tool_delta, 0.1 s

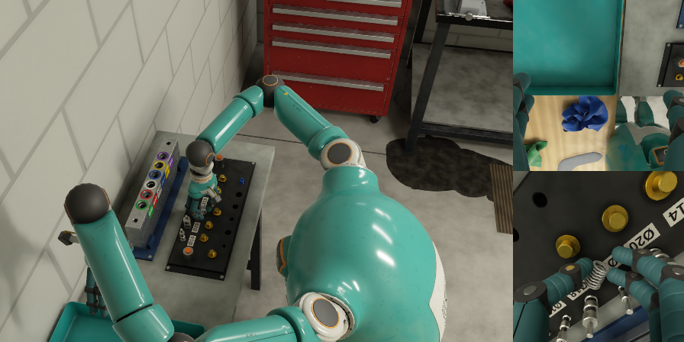R -158 1281 1001, -2 100 -1, -77 -2 -64, 15, tips 0 -14 146, 12 21 146, -12 15 146. L -292 970 589, 0 100 0, 24 0 97, 126, tips 0 75 145, 12 -74 147, -12 -74 147. Base. Camera 1305, 0 74 67, 100 1 0

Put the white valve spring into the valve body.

R500500493500500500486t500504498i500500500m500494498 L500500500 B500500500
